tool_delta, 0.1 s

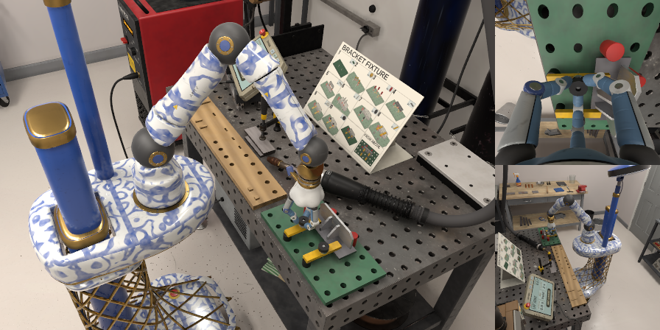R 161 958 848, -1 100 0, 100 1 -6, 21, tips 0 -17 145, 18 8 145, -16 11 145. Base. Camera 1031, 0 66 75, 100 0 0

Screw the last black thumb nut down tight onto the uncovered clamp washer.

R496502500499499561485t499525486i467488478m529481477 B500500500
